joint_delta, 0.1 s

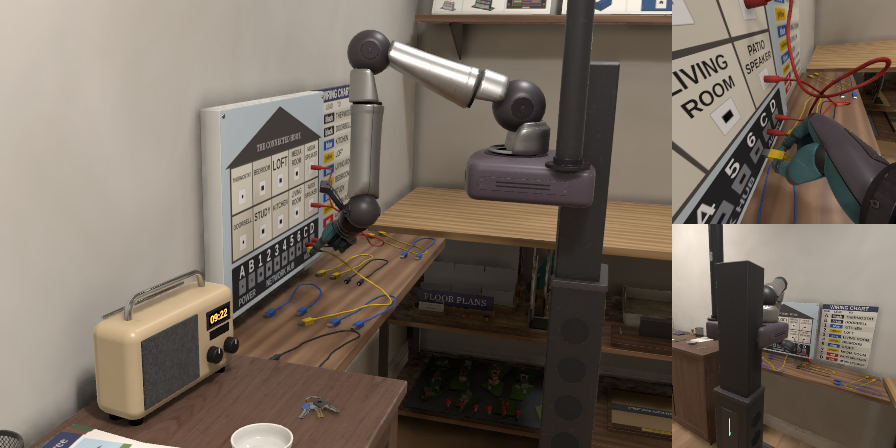R joints -14 71 10 107 69 -64 50, 529 22 110, 69 -3 -72, 0 -100 4, 3, tips 16 34 124, 16 58 126, 7 45 62, -10 43 56, -22 42 51. Torso joints 865. Base. Camera -117 1757 624, 32 -92 -24, -94 -33 1

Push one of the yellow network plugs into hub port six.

R497502499486515497474497t501514496i502486495m500500500r500500500l500500501 B500500500
